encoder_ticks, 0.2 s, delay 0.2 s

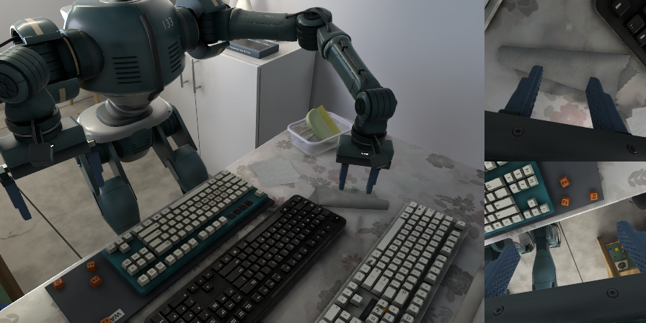R joints 107 72 -89 117 -77 103 -133, 375 -319 198, 0 0 -100, 0 -100 0, 110. L joints 97 26 -112 58 106 -77 -26, 600 226 56, 0 0 -100, -81 -58 0, 50. Torso joints 277. Base. Camera 912 -395 599, -61 53 -59, 66 75 0
3267,2865,1032,3378,1168,3215,530,110,3147,2348,770,2710,3250,1171,1756,50,277,0,0,2048

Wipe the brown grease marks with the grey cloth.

3267,2865,1032,3378,1168,3215,530,110,3141,2348,771,2709,3247,1176,1755,50,277,0,0,2048
